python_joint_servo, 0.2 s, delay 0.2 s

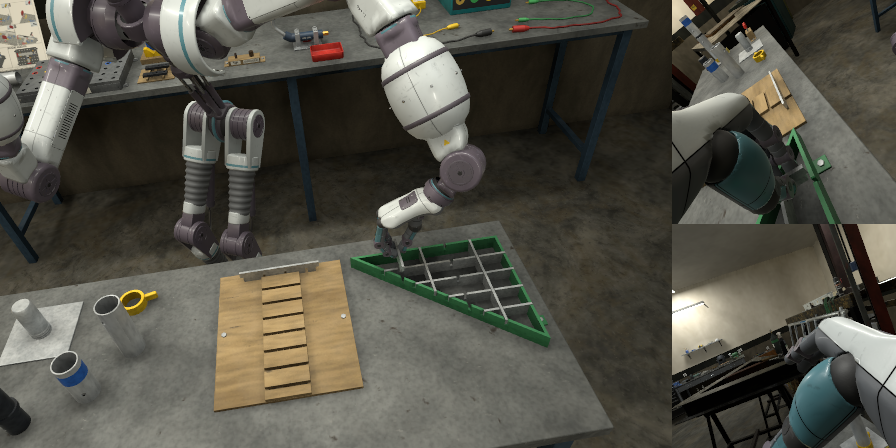R joints 69 7 -15 133 26 -86 69, 659 30 487, 39 83 -41, 90 -24 38, 119, tips 21 -14 152, 30 130 154, 6 130 155. L joints 1 121 -54 80 23 68 35, 353 789 68, 2 -4 -100, -49 87 -5, 0, tips 22 -47 152, 33 -67 154, 9 -68 154. Torso joints 471. Base. Camera 1122 1021 890, -66 -32 -68, -37 92 -8
right.servo_j([1.204, 0.117, -0.263, 2.327, 0.450, -1.502, 1.204])
right.gripper.move(0.119)
right.move_thumb(0.021, -0.014, 0.152)
right.move_index(0.030, 0.130, 0.154)
right.move_middle(0.006, 0.130, 0.155)
left.servo_j([0.012, 2.116, -0.939, 1.399, 0.395, 1.184, 0.618])
left.gripper.move(0.000)
left.move_thumb(0.022, -0.047, 0.152)
left.move_index(0.033, -0.067, 0.154)
left.move_middle(0.009, -0.068, 0.154)
torso.move(0.471)
base.move(0.000, 0.000, 0.000)

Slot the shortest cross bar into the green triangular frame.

left.servo_j([0.017, 2.105, -0.936, 1.408, 0.395, 1.154, 0.600])
left.move_thumb(0.023, -0.062, 0.147)
left.move_index(0.032, -0.059, 0.151)
left.move_middle(0.008, -0.061, 0.150)
